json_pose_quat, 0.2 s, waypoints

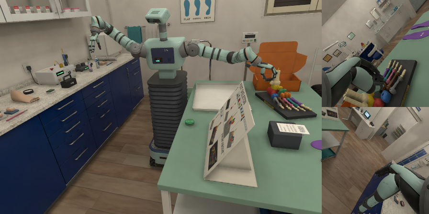R 392 -400 396, 0 0 -100, 100 0 0, 81, tips 13 -10 103, 18 89 104, 3 90 105. L 382 734 189, 6 27 -96, -14 -95 -27, 22, tips 13 -22 104, 19 -55 105, 3 -58 105. Base. Camera 1639 436 600, -86 -27 -44, -27 96 -8
{"right": {"position": [0.392, -0.400, 0.396], "rotation": [0.001, -0.707, -0.707, -0.001], "gripper": 0.081, "thumb": [0.013, -0.010, 0.103], "index": [0.018, 0.089, 0.104], "middle": [0.003, 0.090, 0.105]}, "left": {"position": [0.382, 0.734, 0.189], "rotation": [0.136, -0.988, 0.075, -0.020], "gripper": 0.022, "thumb": [0.013, -0.022, 0.104], "index": [0.019, -0.055, 0.105], "middle": [0.003, -0.058, 0.105]}, "base": [0.000, 0.000, 0.000]}

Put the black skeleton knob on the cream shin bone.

{"left": {"position": [0.366, 0.769, 0.219], "rotation": [0.127, -0.992, 0.004, -0.027], "gripper": 0.007, "thumb": [0.015, -0.047, 0.095], "index": [0.017, -0.041, 0.100], "middle": [0.004, -0.048, 0.102]}}
